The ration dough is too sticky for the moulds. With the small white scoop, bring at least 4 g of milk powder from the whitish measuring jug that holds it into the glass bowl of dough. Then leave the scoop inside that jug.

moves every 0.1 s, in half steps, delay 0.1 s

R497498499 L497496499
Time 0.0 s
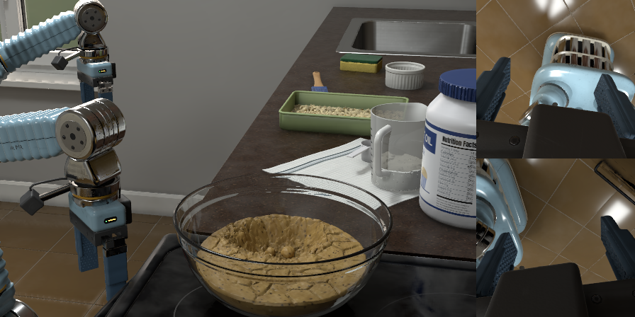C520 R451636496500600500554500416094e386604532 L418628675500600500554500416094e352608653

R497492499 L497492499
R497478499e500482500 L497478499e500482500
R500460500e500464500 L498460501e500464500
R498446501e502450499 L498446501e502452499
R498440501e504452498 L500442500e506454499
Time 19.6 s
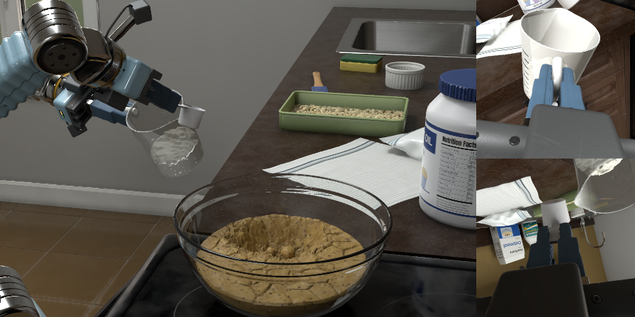C520 R473576527554555564427491568011e386599498 L455593561586517452451552430010e344588641

R393500527490480494500 L485516492518500487500
R417506540490480494500 L491508496
R445508537491482496500
R471504523
L498496501
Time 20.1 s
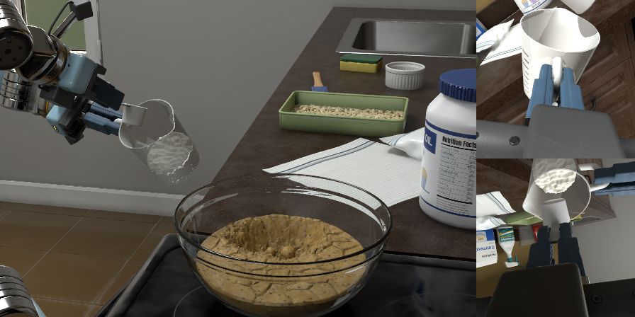C520 R453578532547557567419499559011e373603495 L453597560587516453454562436010e342588640

hold
hold
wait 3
R497498504 L499492503501500497500
hold
hold
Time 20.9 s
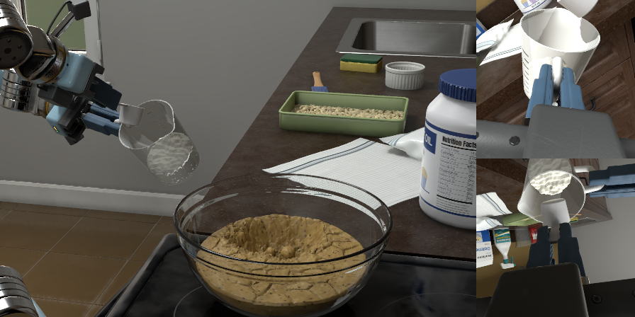C520 R452578533546558567418499558011e372604495 L453596560587516453455562436011e343588640

hold
R508514516491500505500
R520530530483500511500
R531546545475500517500
R532552546471502519500e538474526
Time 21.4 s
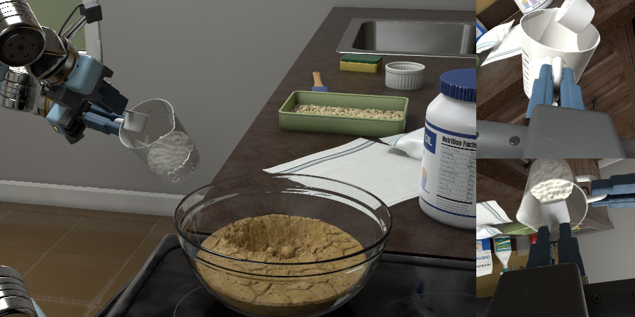C520 R455582536544564563418499558011e373602497 L453596560587516454455562436011e343588640

R533552548471502519500
R530548546475500517500
R523542537480500514500
R520534530485500510500
R515530526488500506500
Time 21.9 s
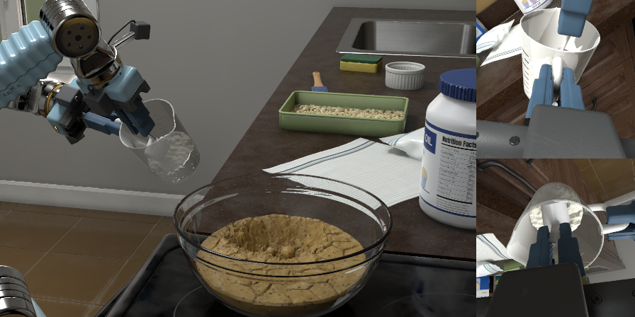C520 R463595547533582547419499558011e383596504 L453596560587516453455562436011e343588640

R514526524490500507500
R514516524498500501500
R514500524506500495500
R512488523518500487500
R509484518529500481500
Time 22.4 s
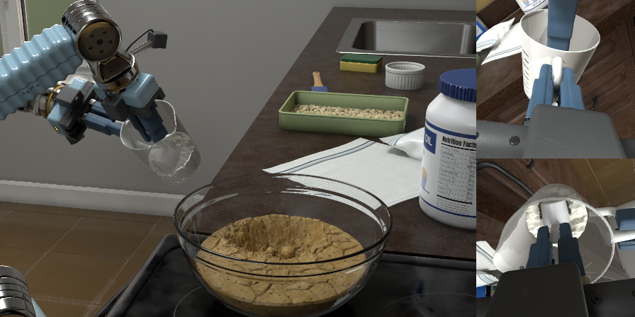C520 R467598552532583546419499558011e385595506 L453597560587516454455562436010e343588640

R504486507535500476500 L495492498
R497490499537500475500
R492494493536500473500
R487498487536500473500e443550446
R482496478535500476500e446556442
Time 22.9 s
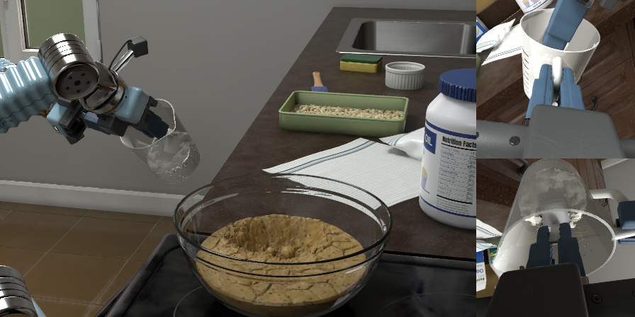C520 R467597553546559566419499558011e375601498 L453596560587516454455562436010e343588640

R477490471535500476500
R473480464531500478500
R469470460526500480500
R464462455520498486500
R463456454516498487500
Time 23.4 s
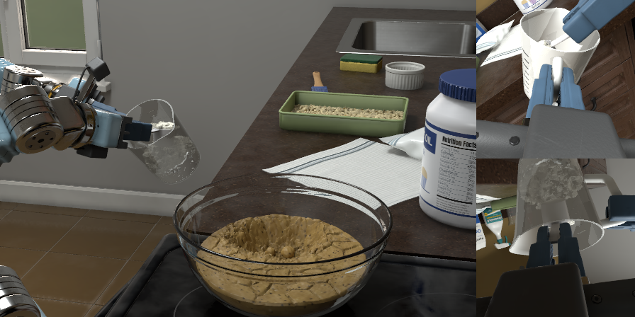C520 R460592543555529578418499557011e362617485 L453596560587516453455562436010e342588640

R461456450513500491500
R462456452510500493500
R468460458e493516490
R474468466504500498500
R484480481
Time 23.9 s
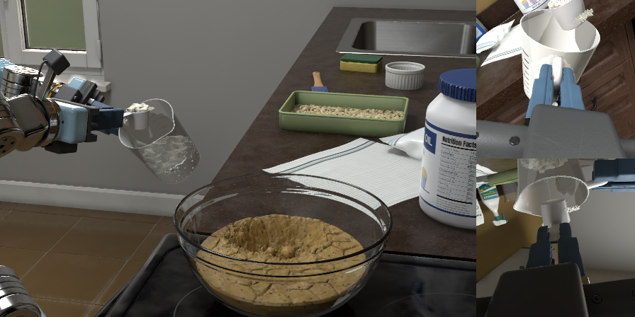C520 R453584533556521580418500557011e358622482 L453596560587516453455562436010e342588641

hold
hold
hold
hold
hold
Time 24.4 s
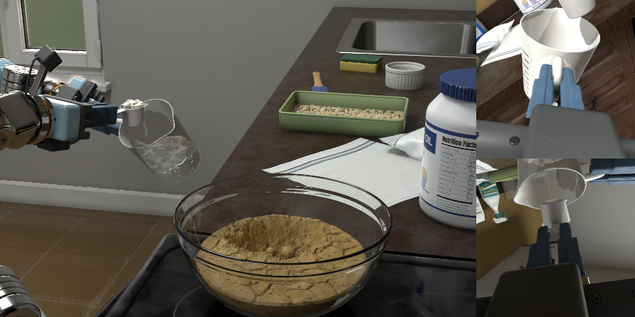C520 R452582531556520580418499557011e358622482 L453596560587516453455562436010e342588641

hold
hold
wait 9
R509494482500506500500
R520488461500514500500
R536484435500522500500
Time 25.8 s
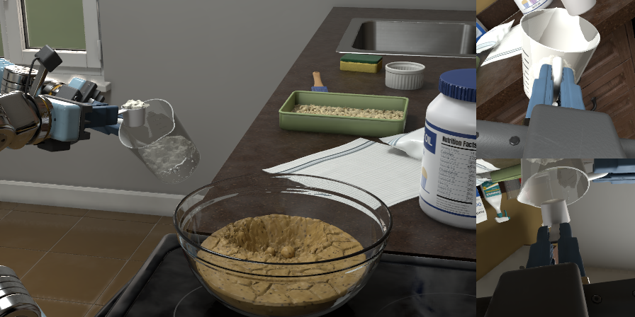C520 R453582529558520579420499559011e358622482 L453596560587516453455562436011e342588641

R546480418500528500500
R553480406502532499500e511480512
R557480400502534499500e516480510
R560482396500534500500e524478508
R561484395500532500500
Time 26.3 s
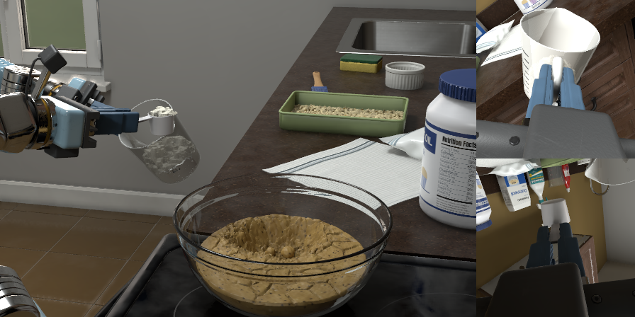C520 R466578505577520561438498578011e362616485 L453596560587516453455562436011e342588641

R560486396499532498500
R561486395499530498500
R561486395499530498500
R561488395500530500500e551480499
R558492397499530503500e555482499
